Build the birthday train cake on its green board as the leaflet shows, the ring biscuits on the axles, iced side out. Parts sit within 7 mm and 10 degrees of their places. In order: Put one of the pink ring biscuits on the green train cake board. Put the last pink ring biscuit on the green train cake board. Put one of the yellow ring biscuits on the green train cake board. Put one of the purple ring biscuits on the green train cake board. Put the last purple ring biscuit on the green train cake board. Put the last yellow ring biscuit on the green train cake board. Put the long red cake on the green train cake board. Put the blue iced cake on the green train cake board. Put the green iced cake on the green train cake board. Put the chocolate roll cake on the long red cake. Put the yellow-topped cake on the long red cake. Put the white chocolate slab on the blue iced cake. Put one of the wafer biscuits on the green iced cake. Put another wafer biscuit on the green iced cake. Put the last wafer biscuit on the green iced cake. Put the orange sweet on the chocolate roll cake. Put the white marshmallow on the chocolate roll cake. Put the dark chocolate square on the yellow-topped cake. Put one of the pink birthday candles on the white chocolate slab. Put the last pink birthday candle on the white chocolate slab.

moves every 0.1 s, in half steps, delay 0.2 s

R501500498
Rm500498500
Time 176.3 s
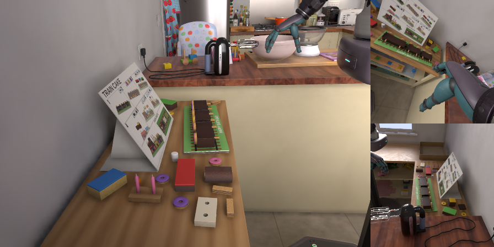C524 R599549539500600500403500526096t515488623i521606624m504606625r487607622l472604602e647428485

Ri498500500m500481499r500489501l500498501
Ri496500500m500456485r500458494l502476507
R500498497i495500500m502445462r502437467l506446496
Rm502460456r503450448l507439468
Ri498500500l505462455
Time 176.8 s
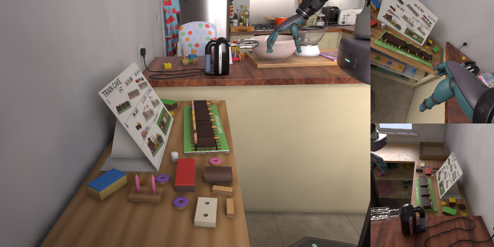C524 R599549539500600500403500526091t515488623i519605624m504583622r487589622l472597606e647428485

Rl501489465
Rm500499494l500500486
Rm500500495r500501495l501500495
R500502500l501501497
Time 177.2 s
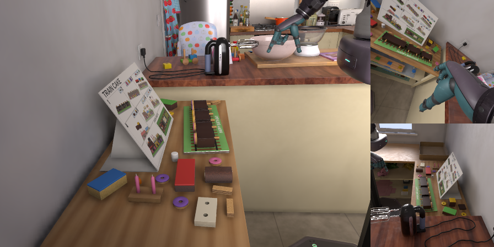C524 R599549539500600500403500526072t515488623i516605624m506544579r490540571l479538566e647428485

R500510500l500501497e500510500
R500522500r500500499l500501499e500522500
R500534497e500534497
R500544497e500546500
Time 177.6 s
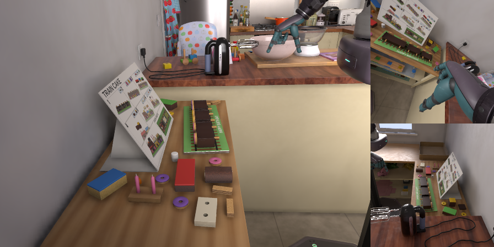C524 R599550539500600500403500526072t515488623i515605624m506544574r490541567l479539560e647429485

R500556497e502554504
R501564498e504560508
R501564498e504560508
R501558498e502558504
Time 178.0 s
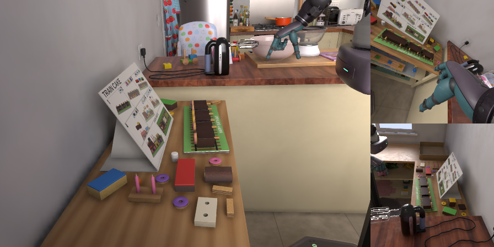C524 R599557539500600500403500526072t515488623i515605624m506544574r490540566l479539560e647435485

R500554497e502556501
R498550499e498554499
R498552499e498554499
R500554500e500554500
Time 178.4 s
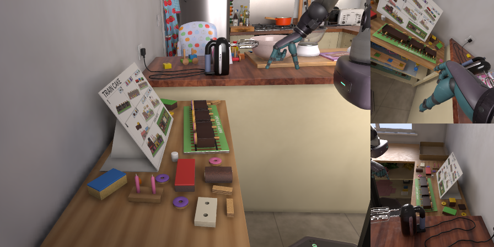C524 R599567539500600500403500526072t515488623i515605624m506544574r490540566l479539560e647445486

R501554498e500554500
R501554498e500554500
R500552497e500552497
R500552497e498554499
